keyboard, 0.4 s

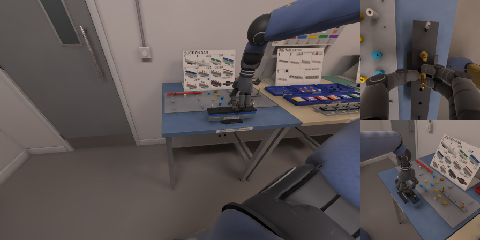R 306 370 566, 1 100 0, 10 0 -99, 2, tips 0 -13 158, 15 11 159, -15 12 159. Base. Camera 427, 0 63 78, 100 0 0

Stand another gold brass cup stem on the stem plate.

> r3 s1 z19 thumb 0 -9 1 index 0 10 1 middle 0 9 1
